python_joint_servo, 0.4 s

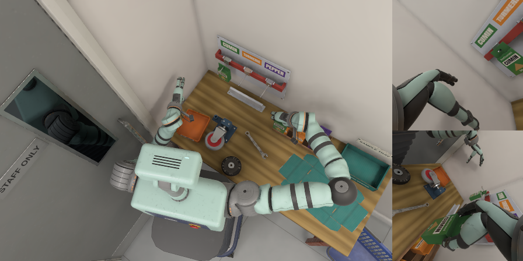R joints 77 99 -82 117 -74 46 119, 421 -313 1094, 18 -8 -98, 38 93 -1, 51, tips 13 7 105, 18 70 105, 3 71 105. L joints 23 9 -21 131 2 -96 59, 489 148 1124, 64 9 -76, -75 -11 -65, 81, tips 13 10 103, 18 -89 104, 3 -90 105. Torso joints 336. Base. Camera -110 -254 2406, 30 21 -93, 23 -96 -15
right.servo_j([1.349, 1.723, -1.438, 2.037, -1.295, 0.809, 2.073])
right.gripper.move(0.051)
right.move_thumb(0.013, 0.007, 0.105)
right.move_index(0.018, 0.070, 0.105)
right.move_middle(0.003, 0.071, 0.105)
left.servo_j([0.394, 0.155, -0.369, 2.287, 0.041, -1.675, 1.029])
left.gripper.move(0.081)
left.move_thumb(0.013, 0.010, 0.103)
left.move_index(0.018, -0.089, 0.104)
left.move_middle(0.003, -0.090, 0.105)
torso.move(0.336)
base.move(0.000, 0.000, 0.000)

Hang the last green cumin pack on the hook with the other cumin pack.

right.servo_j([1.485, 1.422, -1.475, 2.018, -1.596, 0.786, 2.540])
right.gripper.move(0.037)
right.move_thumb(0.014, 0.019, 0.104)
right.move_index(0.018, 0.063, 0.104)
right.move_middle(0.003, 0.067, 0.104)
left.servo_j([0.390, 0.157, -0.372, 2.289, 0.038, -1.673, 1.030])
left.move_middle(0.003, -0.089, 0.105)
torso.move(0.337)
